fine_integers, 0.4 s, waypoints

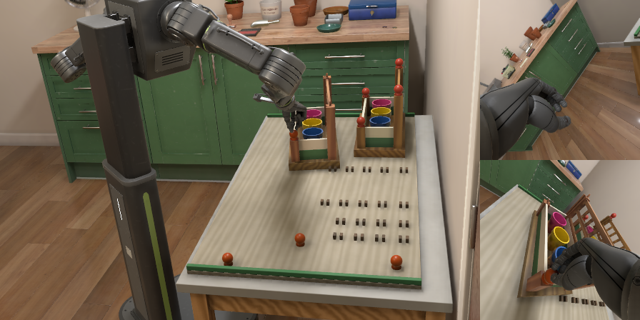R 392 -201 157, 1 1 -100, 92 38 2, 5, tips 12 30 104, 20 46 105, 5 48 102, -8 34 52, -17 33 48. L 238 496 248, -1 3 -100, -90 -43 -1, 16, tips 12 -25 105, 20 -53 106, 5 -54 105, -8 -34 56, -18 -33 50. Base. Camera -661 -1671 910, 45 79 -43, 84 -54 -10
39160,-20094,15721,17435,26035,227,474,1217,3007,10414,1967,4639,10472,457,4842,10202,-808,3402,5249,-1750,3291,4777,23789,49621,24799,-26394,16656,295,1554,1225,-2532,10450,1968,-5331,10564,503,-5361,10521,-826,-3356,5584,-1807,-3287,5048,0,0,0

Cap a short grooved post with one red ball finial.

39173,-20495,16287,17514,26142,-32,592,1276,2953,10352,1967,5039,10471,558,5159,10432,-803,3407,5326,-1707,3288,4692,24031,49529,24830,-26394,16658,348,1546,1217,-2543,10450,1969,-5325,10565,433,-5366,10521,-810,-3362,5543,-1758,-3266,5010,-2,-5,-3
